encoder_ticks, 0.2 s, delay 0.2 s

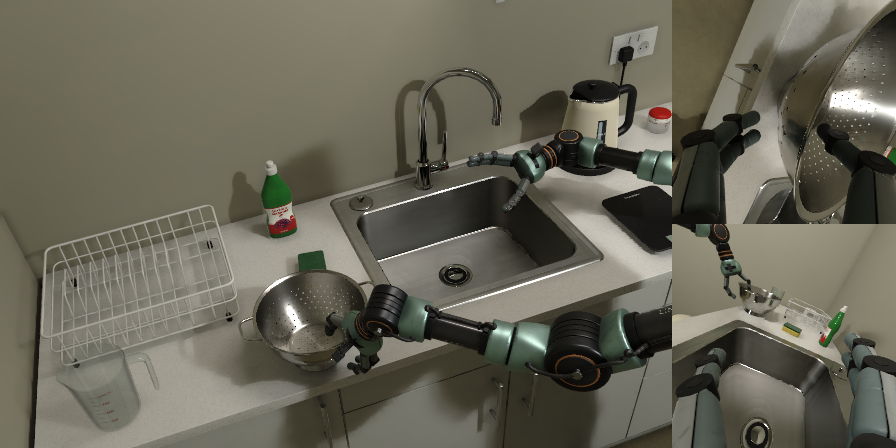R joints 17 28 68 113 -63 -26, 634 -268 1051, 61 79 -7, 74 -53 42, 126, tips 0 -75 146, 12 74 147, -12 74 147. L joints 47 9 49 20 -66 154, 762 281 986, 51 -17 -84, 80 -26 54, 63, tips 0 46 146, 12 -34 147, -12 -34 147. Torso joints 825. Camera 276 1029 2021, 41 -66 -62, -88 -45 -10
2243,2361,2820,3335,1336,1750,126,0,-75,146,12,74,147,-12,74,147,2585,2148,2601,2279,1295,3797,63,0,46,146,12,-34,147,-12,-34,147,825

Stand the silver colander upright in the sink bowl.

2242,2361,2820,3336,1336,1750,126,0,-75,146,12,74,147,-12,74,147,2603,2142,2531,2279,1346,3780,30,0,28,146,12,-19,147,-12,-19,147,825
